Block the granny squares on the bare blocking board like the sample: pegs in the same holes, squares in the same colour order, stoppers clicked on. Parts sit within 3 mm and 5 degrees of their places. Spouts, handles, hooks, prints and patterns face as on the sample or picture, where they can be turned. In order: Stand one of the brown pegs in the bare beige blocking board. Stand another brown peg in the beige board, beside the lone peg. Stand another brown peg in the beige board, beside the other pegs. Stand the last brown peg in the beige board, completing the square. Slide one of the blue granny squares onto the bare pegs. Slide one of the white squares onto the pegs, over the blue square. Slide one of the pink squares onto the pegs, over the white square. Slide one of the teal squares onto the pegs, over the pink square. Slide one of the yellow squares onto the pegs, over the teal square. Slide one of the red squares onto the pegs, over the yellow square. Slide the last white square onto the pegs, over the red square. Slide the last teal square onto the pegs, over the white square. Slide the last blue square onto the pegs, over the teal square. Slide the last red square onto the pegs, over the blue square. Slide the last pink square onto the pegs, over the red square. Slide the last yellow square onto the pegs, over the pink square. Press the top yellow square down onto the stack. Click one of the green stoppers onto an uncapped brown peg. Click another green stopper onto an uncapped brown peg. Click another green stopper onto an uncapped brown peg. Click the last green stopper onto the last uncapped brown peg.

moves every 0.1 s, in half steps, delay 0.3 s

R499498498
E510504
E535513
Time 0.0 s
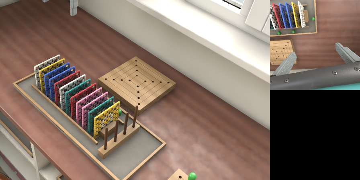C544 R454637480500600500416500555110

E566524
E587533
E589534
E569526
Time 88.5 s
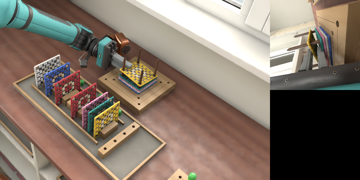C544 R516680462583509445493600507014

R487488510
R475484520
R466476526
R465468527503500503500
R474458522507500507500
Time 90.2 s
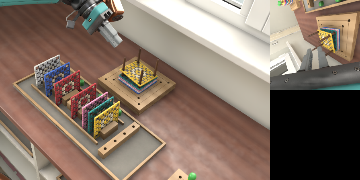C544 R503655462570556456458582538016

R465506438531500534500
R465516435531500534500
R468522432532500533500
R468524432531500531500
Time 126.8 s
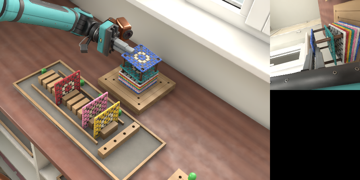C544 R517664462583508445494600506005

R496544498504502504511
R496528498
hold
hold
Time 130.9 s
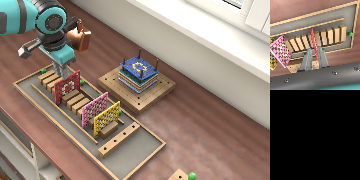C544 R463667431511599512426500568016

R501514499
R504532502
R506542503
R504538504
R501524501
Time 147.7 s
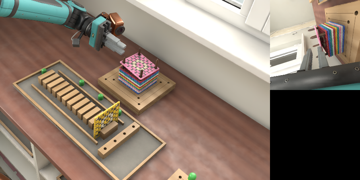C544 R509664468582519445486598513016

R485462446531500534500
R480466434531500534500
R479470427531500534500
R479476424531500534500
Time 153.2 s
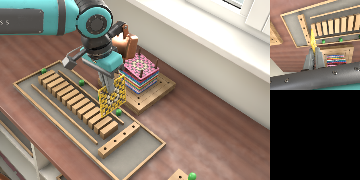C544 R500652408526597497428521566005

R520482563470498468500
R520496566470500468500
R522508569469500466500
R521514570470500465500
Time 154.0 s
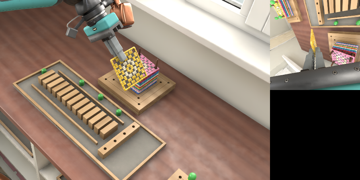C544 R508645430561571465447569549005

R518528567470498468500
R517532566470498468500
R514534563470500468500
R514538560471500467500
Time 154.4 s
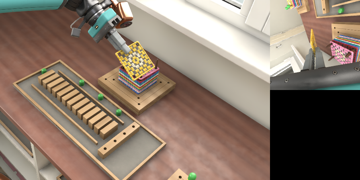C544 R512648443573550454463586534005

R511536554473500470500
R509530543479500476500
R505520530484500482500
R502510517
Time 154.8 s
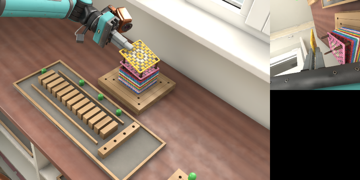C544 R515655455581525447481597517005

R501502507496500496500
hold
R499498498
hold
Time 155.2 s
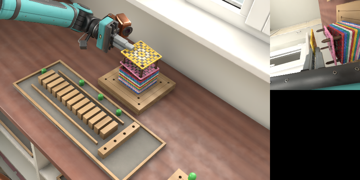C544 R516659462583509445493600506005

R499500498
R499508496
R499518496
R497526497
R499528499
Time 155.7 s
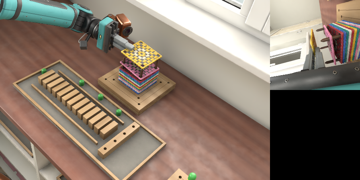C544 R516660462583509445493600506005

R497532500501500501500
R496536498503502503500
R496534498505502503500
R496528498505502503511
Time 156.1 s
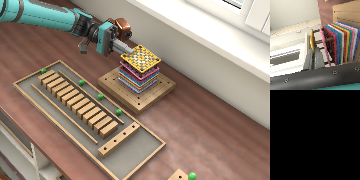C544 R516664462583508445494600505005

R497520500
hold
hold
hold
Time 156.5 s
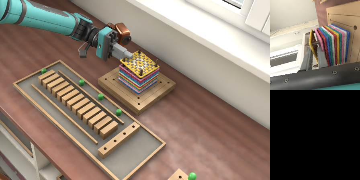C544 R516670461583510445493599507015

hold
R499500499
R496494501
R487490510
R475486521501500501500
R475478523
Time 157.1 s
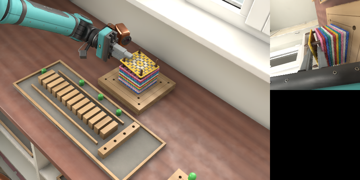C544 R516670461583510445493600507015

R484472521
R500462511
R516456502
R528462486
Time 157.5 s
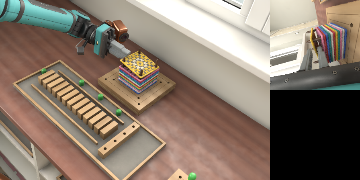C544 R513668465583511445492599507016

R535478476
R526504476
R515522484
R504534493
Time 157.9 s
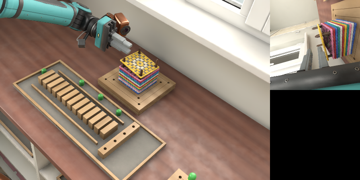C544 R515661465582511444492599508016

R501534499
R500530500
R500530500
R500528500
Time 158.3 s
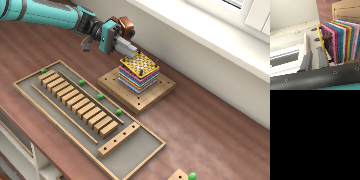C544 R518664462582511444492599508016

hold
hold
R501510499
hold
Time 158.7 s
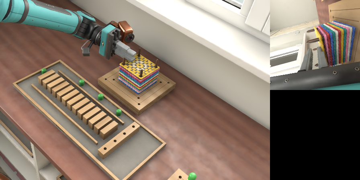C544 R518668462582510444493600507014

R501506499
R501490499
R501470499
R502434499
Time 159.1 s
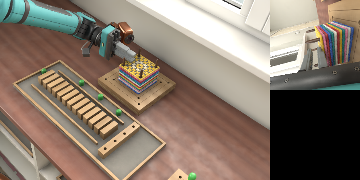C544 R518668462582509444493600506014

R499404498
R497392497
R496400496504500502500
R495426494507498504500
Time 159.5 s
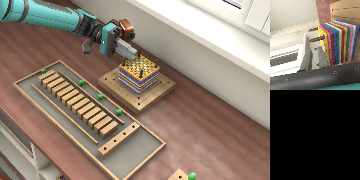C544 R519664463582511444492599507016

R490452490511498509511
R484480482519496515500
R479496476526496520500
R474502472533494524500
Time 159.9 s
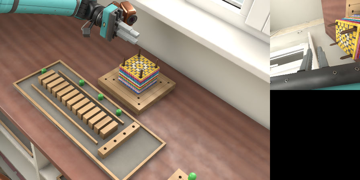C544 R518647462582513445491599509016

R475504471535494527500
R473504470537492528500
R472504472537492528500
R470506473536492529500
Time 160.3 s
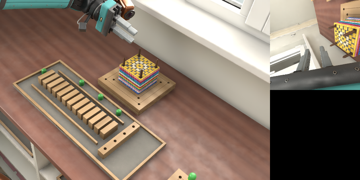C544 R515645459581529450479595523027

R470506473534494528500
R470512473535494527500
R469520471536494528500
R468534470537494528500
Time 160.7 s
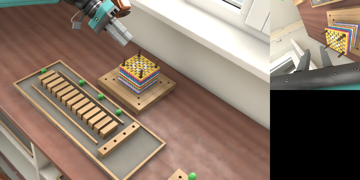C544 R511646454576553463462583541027

R466546472536494528500
R467558471536492529500
R467564471536492529500
R465566470535494528500
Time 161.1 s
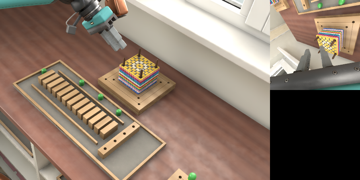C544 R505650449566572479448565556027

R464566471534494528500
R464564471534494528500
R465566470537494528500
R466574471535494527500
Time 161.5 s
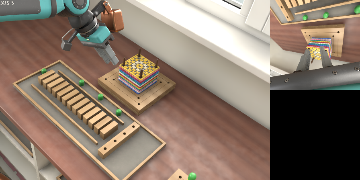C544 R500662444553585499436541565027

R466580471531494523500
R474572475524496519500
R482556481515498513500
R489532488
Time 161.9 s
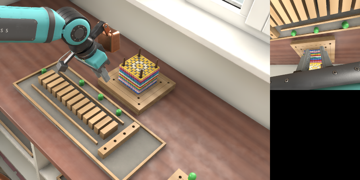C544 R494674438538590520428515568027

hold
hold
hold
hold
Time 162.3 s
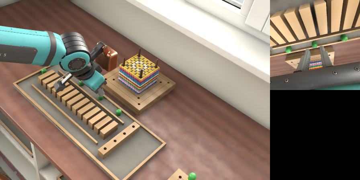C544 R490685435529591531426500568027

R503508503
R507518507500498500500
R512528510
R512532510
R509528510
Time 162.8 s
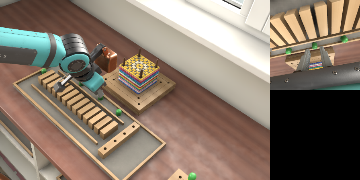C544 R490686435529591531426500568027

R507524507
R504512504
R501504501
R500498500501500499500
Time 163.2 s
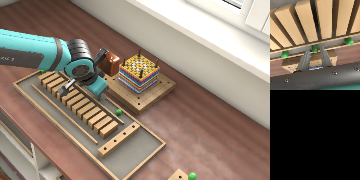C544 R492692437528591531426500567027

R497498500501500499473
hold
hold
hold
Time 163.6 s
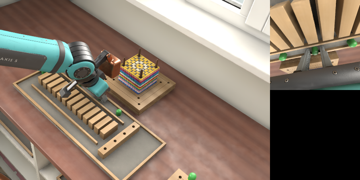C544 R493694438528591531426500567027

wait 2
R497482497
R496462496
R489440488
R487426482
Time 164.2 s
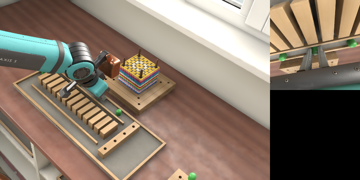C544 R493694438529590531426500567017

R498424489
R517424501
R543428518
R562426530
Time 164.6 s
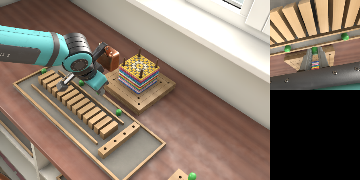C544 R492684436529590532426500567017

R576420539
R581420542
R587426545
R592440548
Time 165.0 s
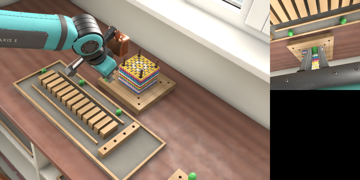C544 R500671439528591531426500567017

R599460553
R604480555
R601498554
R593510548
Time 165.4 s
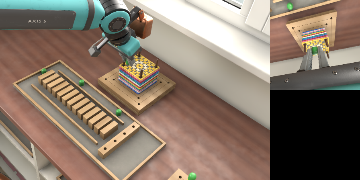C544 R516658448528591531426500567017

R572516537
R550516525
R525510515
hold
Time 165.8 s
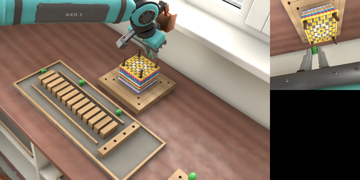C544 R534659457528591531426500567017

hold
hold
R496510498
R496520498
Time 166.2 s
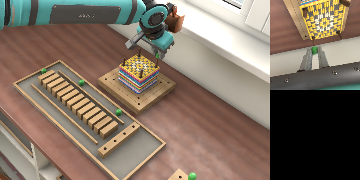C544 R539661460529590531426500567017

R496528498
R499528499
R499530499
R500528500
R499520501
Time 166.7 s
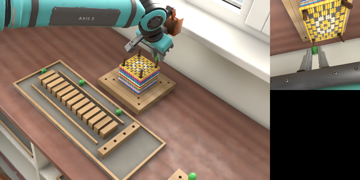C544 R539664460529590532426500567017

hold
hold
R499508501
R497500500497500503510
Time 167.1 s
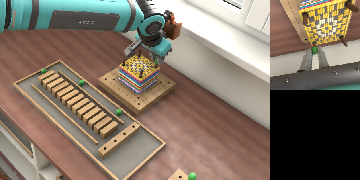C544 R539667459529590532426500567017

R497498500
hold
hold
R497490497
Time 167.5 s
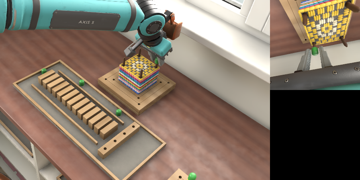C544 R539667460529591531426500567027

R499480499
R497464497
R493446495
R489436491
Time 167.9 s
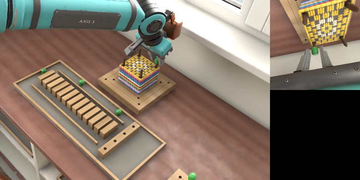C544 R539667460528591531426500567027

R478444476
R465462459499500501500
R448482437497500503500
R434494422496500504500
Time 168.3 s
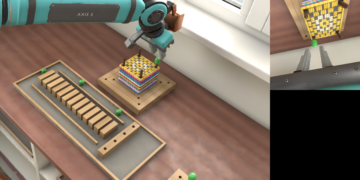C544 R538658459529591531426500567027

R426512413496500504500
R426530410496500504500
R430552417496500504500
R436568423496500504500
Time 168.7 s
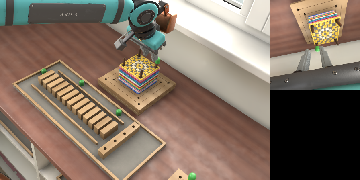C544 R529655447527592530426500567027

R440580428496500504500
R444584432496500504500
R449584438
R456584448497500503500
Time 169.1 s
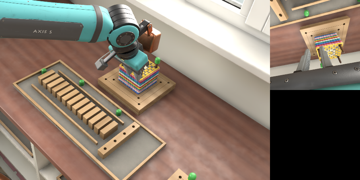C544 R517665433525593528426500567027

R468570462
R480552475
R488528487
hold
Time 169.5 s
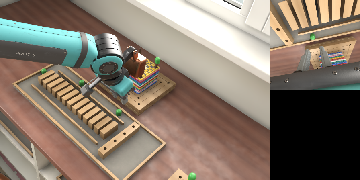C544 R508680422523594526426500567027

hold
hold
R501508501
R505520506
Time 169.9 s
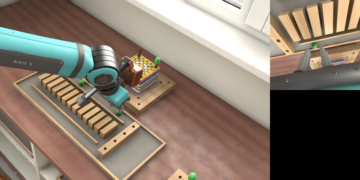C544 R507686420523594526426500567027

R510530508
R511534509500502500500
R508530509
R504524507
R501512504
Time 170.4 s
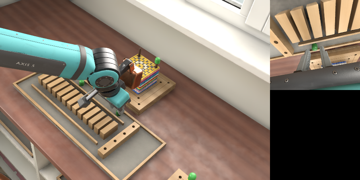C544 R508689421523594525426500567027

hold
hold
R497498500500500500473
hold
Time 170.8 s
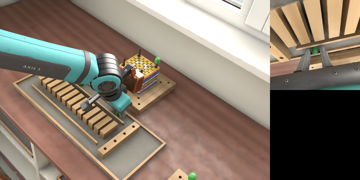C544 R509694422523594525426500568027

hold
hold
hold
hold
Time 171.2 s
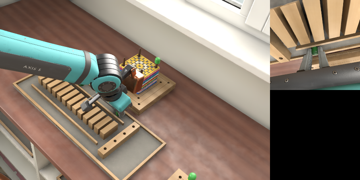C544 R509694422523594525426500568017

R497482497
R496462496
R489438491
R486422491
R489418502
R499422523
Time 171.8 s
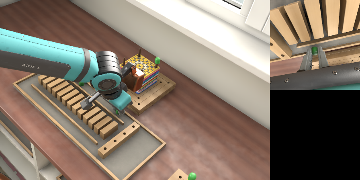C544 R509691422523594525426500568017

R512426551
R521424573
R525422586
R525422592
